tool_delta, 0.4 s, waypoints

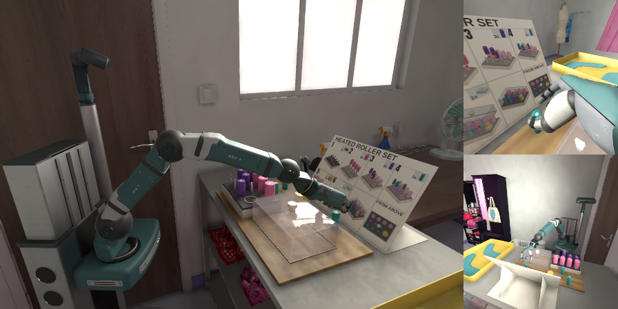R 342 451 754, 42 77 48, 75 0 -66, 21, tips 15 22 124, 15 72 125, 7 43 74. Base. Camera 550, -1 32 95, 100 2 0

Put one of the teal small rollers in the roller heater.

R485501517500500500488t500511500i500489500m499500500
